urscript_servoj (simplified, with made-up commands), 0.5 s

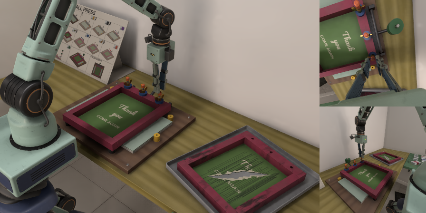R joints 0 29 -15 98 9 54 -107, 523 -96 942, 0 0 -100, 100 -2 0, 22. Torso joints 325. Base. Camera -387 -781 1621, 66 49 -56, 62 -79 3
servoj([-0.0016, 0.5003, -0.2544, 1.7170, 0.1517, 0.9393, -1.8667])
rq_move(214)
set_torso([0.325])
set_base([0.000, 0.000, 0.0000])

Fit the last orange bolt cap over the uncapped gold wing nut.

servoj([-0.0007, 0.4991, -0.2547, 1.7165, 0.1514, 0.9419, -1.8668])
rq_move(255)
